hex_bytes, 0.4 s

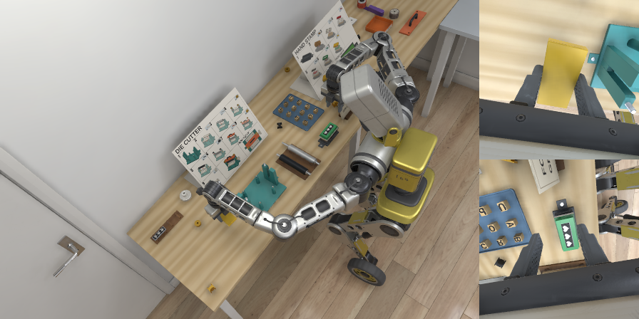R 164 1414 1146, 0 100 0, 77 0 -64, 49. L -332 1443 677, 0 100 0, 72 0 69, 43. Base. Camera 1576, -16 83 54, 98 18 0

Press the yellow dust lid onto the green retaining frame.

C2077D64A7EB7FD8008E9855BD256E8037F0A90B47800800800
